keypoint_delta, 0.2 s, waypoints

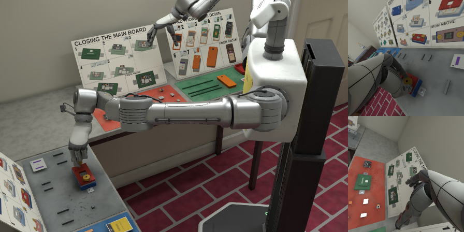R -40 856 1781, 0 100 0, -100 0 9, 104, tips 9 -10 133, 25 112 135, 7 113 135, -11 113 131. L -341 1037 1165, 0 100 -4, 7 4 100, 9, tips 16 -34 133, 18 -69 135, 7 -48 68, -11 -47 60. Base. Camera 1096, 1 58 81, 100 -1 0

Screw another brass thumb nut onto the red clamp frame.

R500500500500500500500500500t500500500 L500504501500499491501500508t504473490i504528488m500500500r500501500 B500500500
